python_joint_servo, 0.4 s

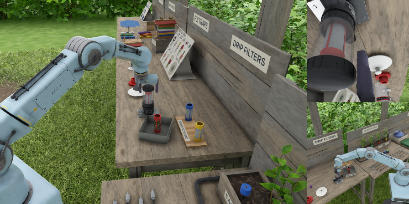R joints 1 58 5 56 -15 66 -56, 769 33 135, 17 12 -98, -61 79 -1, 69. Torso joints 577. Camera -60 -641 669, 71 51 -49, 59 -81 1
arm.servo_j([0.020, 1.014, 0.084, 0.979, -0.259, 1.146, -0.981])
arm.gripper.move(0.069)
torso.move(0.577)

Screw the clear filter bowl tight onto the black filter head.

arm.servo_j([0.170, 1.074, 0.356, 0.889, -0.517, 1.381, -1.738])
torso.move(0.576)
